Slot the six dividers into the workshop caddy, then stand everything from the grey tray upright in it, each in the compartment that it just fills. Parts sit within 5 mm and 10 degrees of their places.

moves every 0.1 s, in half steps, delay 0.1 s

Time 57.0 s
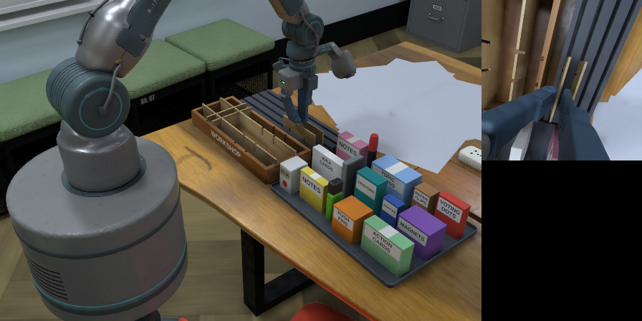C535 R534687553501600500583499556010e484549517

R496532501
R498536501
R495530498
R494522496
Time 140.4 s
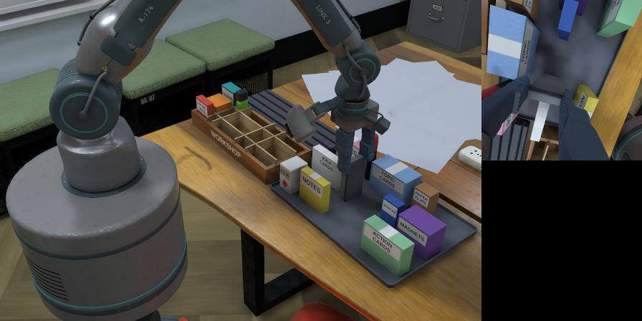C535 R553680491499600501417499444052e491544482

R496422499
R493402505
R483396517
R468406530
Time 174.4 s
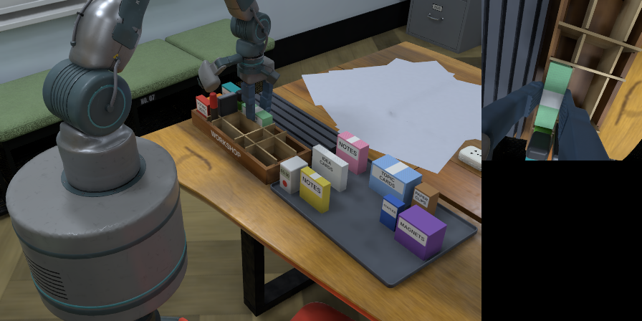C535 R502688563499600500417499444030e469543524

R499498498500500500506
hold
hold
hold
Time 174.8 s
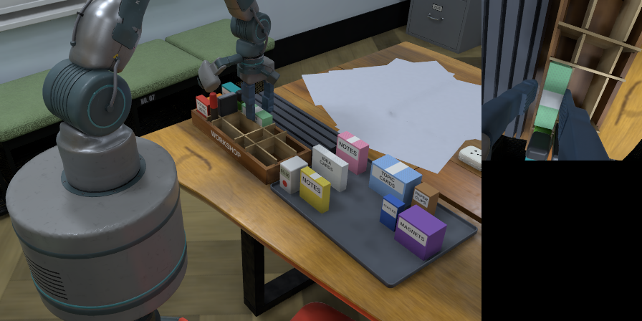C535 R502688563499600500417499444037e469543524

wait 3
R497484499
R497472499
R499462496
R503462490
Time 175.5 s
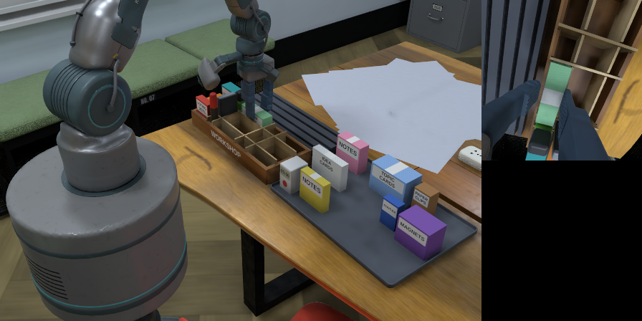C535 R502685563499600500417499444036e468542522

R521470476
R541480460500500500529
R560490441
R575496429
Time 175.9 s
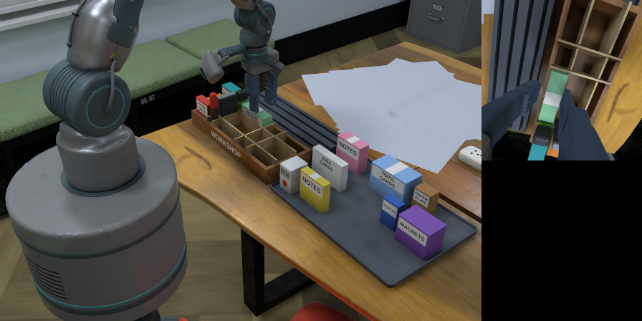C535 R506680558499600500417499444037e467539517

R580498421
R582498420
R580498421
R580498421
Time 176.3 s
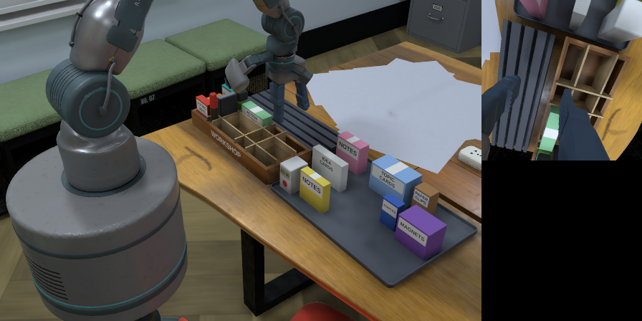C535 R522679544498600500417499444065e475539509

R580498421
R580496421
R579498422
R579498422
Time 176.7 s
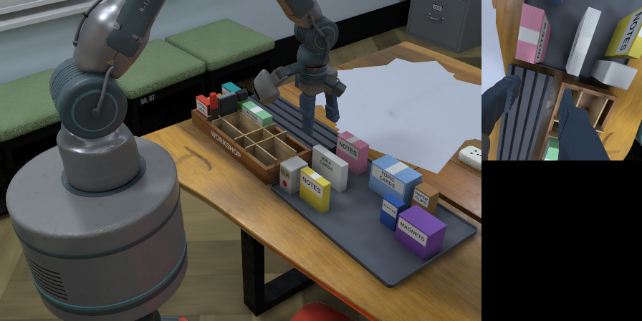C535 R539679528498600500417499444065e484542501

R579498422
R581496423
R581498423
R580500421
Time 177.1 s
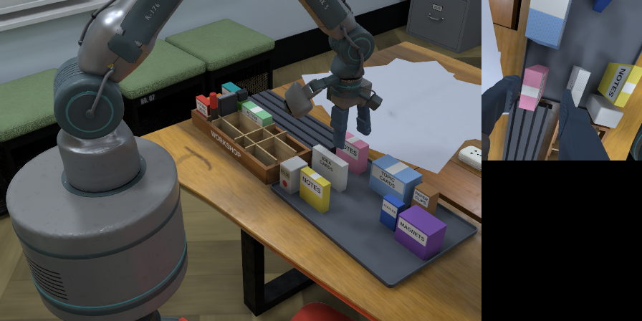C535 R556679512498600500417499444065e493547493

R577502422
R574502427
R557504444
R536506462
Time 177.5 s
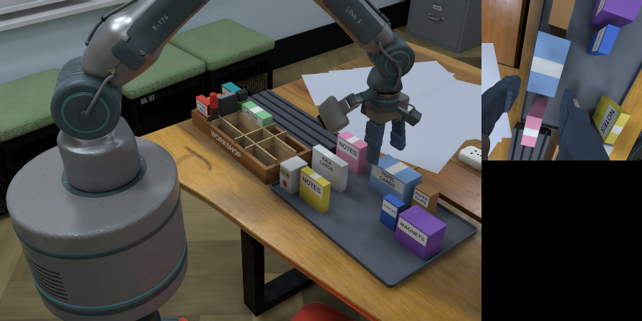C535 R572680497498600500417499444065e501554485

R515502482
hold
hold
hold
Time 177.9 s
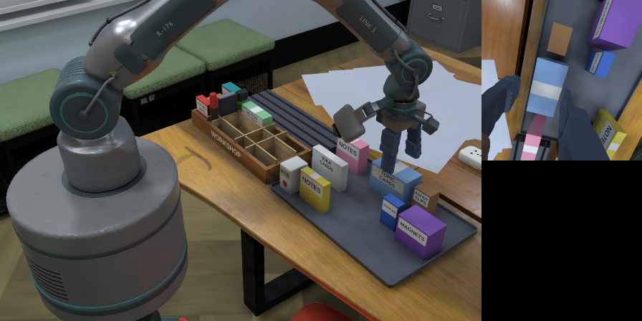C535 R578681492498600500417499444065e504557483

R498498501
R498500501
R496512501
R496524501
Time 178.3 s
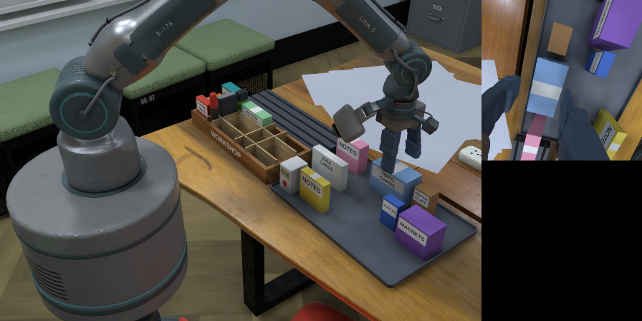C535 R578682492499600500417499444065e505557483

R499528503
R503522503
R501512502
hold
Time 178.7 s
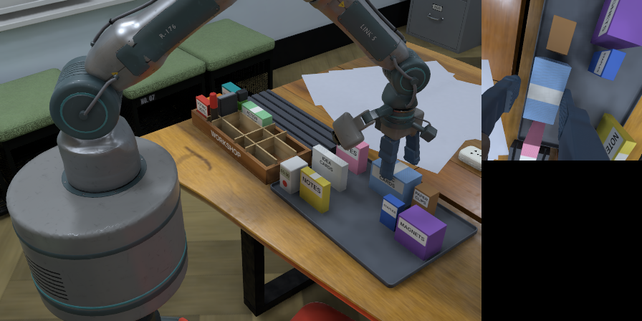C535 R578687492498600500417499444065e507561484

hold
R497496499499500498484
hold
hold
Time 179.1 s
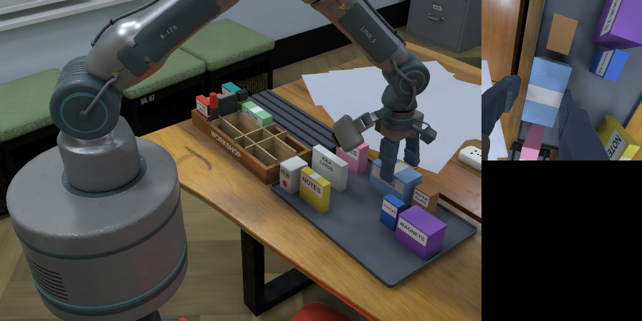C535 R578688492499600500417499444064e507560484

hold
hold
hold
R498478501502500499496
R498456501
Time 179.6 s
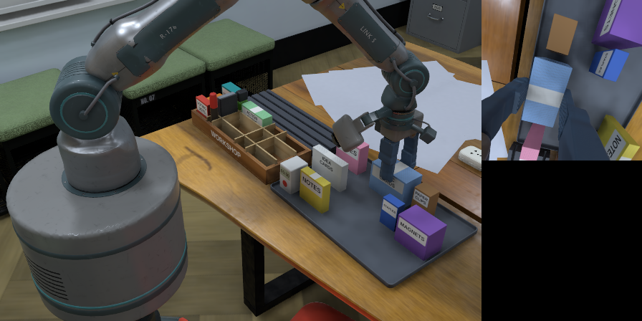C535 R578688492499600500417499444052e507560484

R494424502
R486406507
R471404519
R452416532
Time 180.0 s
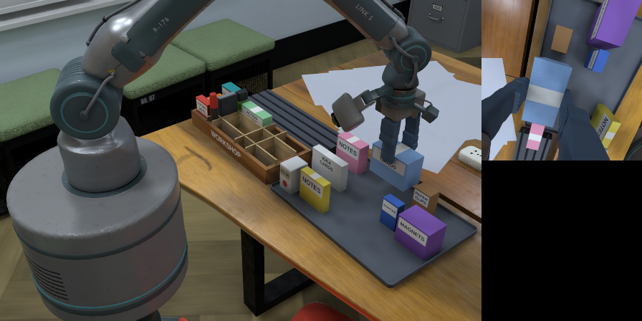C535 R577673493499600500417500444052e501553483

R431434545
R418446556
R408462564
R405474567
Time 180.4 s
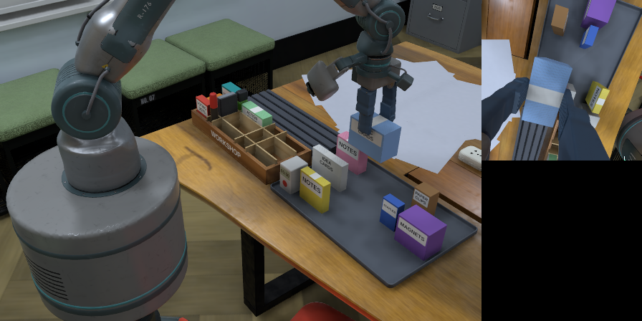C535 R561660505500600500417500444052e485539487

R401486568
R401490568501500502500
R401492568
R403492568
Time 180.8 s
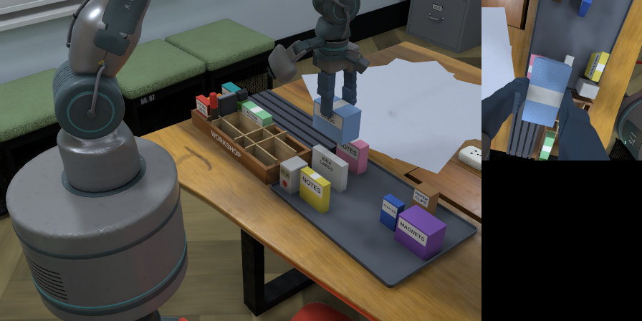C535 R543658517500600499417499444052e476534491

R401492568
R401494568
R401494568
R401496568
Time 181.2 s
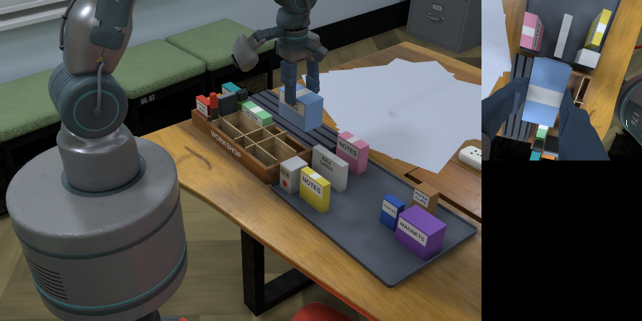C535 R521658532500600499417499444052e462528496

R401498568
R401506568
R405516567500500500500
R412530563
